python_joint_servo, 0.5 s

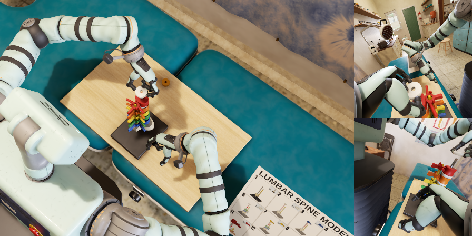R joints 34 47 -25 119 129 -104 20, 330 -125 896, -46 8 -89, 18 98 0, 34, tips 12 7 104, 12 71 105, 5 36 62. L joints 74 41 -43 101 132 -92 29, 417 1 1026, -42 -10 -90, -24 97 0, 21, tips 13 -15 91, 14 -62 92, 5 -36 58. Torso joints 222. Camera -39 -423 2339, 33 21 -92, 62 -78 4
right.servo_j([0.595, 0.820, -0.432, 2.083, 2.249, -1.815, 0.343])
right.gripper.move(0.034)
right.move_thumb(0.012, 0.007, 0.104)
right.move_index(0.012, 0.071, 0.105)
right.move_middle(0.005, 0.036, 0.062)
left.servo_j([1.289, 0.713, -0.754, 1.757, 2.303, -1.598, 0.509])
left.gripper.move(0.021)
left.move_thumb(0.013, -0.015, 0.091)
left.move_index(0.014, -0.062, 0.092)
left.move_middle(0.005, -0.036, 0.058)
torso.move(0.222)

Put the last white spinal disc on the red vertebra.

right.move_thumb(0.013, 0.007, 0.104)
left.servo_j([1.275, 0.710, -0.757, 1.757, 2.290, -1.593, 0.498])
left.gripper.move(0.018)
left.move_thumb(0.014, -0.017, 0.091)
left.move_index(0.014, -0.060, 0.091)
